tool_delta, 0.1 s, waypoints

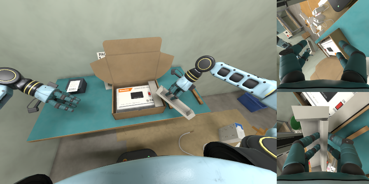R 185 436 304, -46 88 -13, 44 35 83, 10, tips 19 -13 130, 19 13 130, -19 13 130, -19 -13 130. L -299 382 214, 77 62 -12, -47 69 56, 79, tips 19 48 131, 19 -48 131, -19 -47 131, -19 47 131. Base. Head -9 53. Camera 641, 0 80 60, 100 0 0

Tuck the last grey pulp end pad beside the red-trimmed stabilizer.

R559481519523513527490t500515492i500479490m500482492r500521490 L461498547532480483500t500500500i500500499m500500500r500500500 B500501499 E499500
